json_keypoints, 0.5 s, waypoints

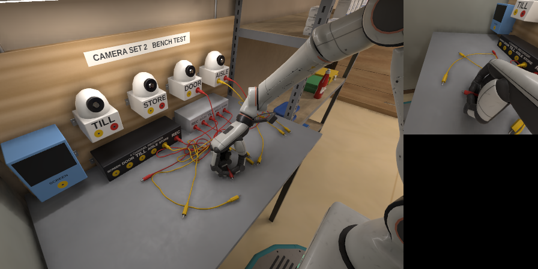R 481 15 798, -38 22 -90, 52 86 0, 0, tips 24 52 153, 26 79 156, 9 62 92, -14 58 82, -31 59 74. Base. Camera 240 401 1344, 55 -55 -63, -71 -71 0
{"arm": {"points": [526.9, -11.4, 906.1, 476.2, 6.9, 798.4, 486.5, 24.0, 798.3], "thumb": [24.1, 52.3, 153.4], "index": [26.1, 78.5, 156.1], "middle": [9.3, 61.6, 92.1], "ring": [-14.3, 58.2, 82.1], "little": [-30.6, 58.7, 74.2]}, "base": [0.0, 0.0, 0.000]}

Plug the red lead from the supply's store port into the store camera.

{"arm": {"points": [538.2, -1.8, 965.1, 481.1, 7.6, 859.5, 493.1, 24.0, 856.4], "thumb": [26.9, 71.4, 144.6], "index": [30.0, 59.7, 145.4], "middle": [9.3, 64.5, 88.2], "ring": [-15.2, 61.7, 78.0], "little": [-30.4, 59.4, 72.1]}, "base": [0.3, -0.5, 0.000]}
